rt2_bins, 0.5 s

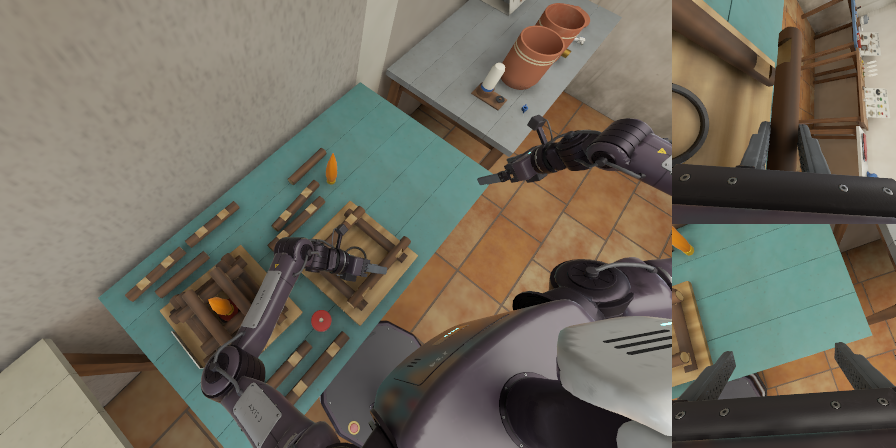R 360 -481 266, 43 5 -90, 3 -100 -4, 110. L 334 -100 90, -49 -73 -47, -57 -15 81, 29. Base. Camera 231 167 964, 30 -25 -92, -54 -84 5

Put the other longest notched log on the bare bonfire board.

0 128 128 128 128 128 128 0 128 128 107 127 131 128 255 128 128 128
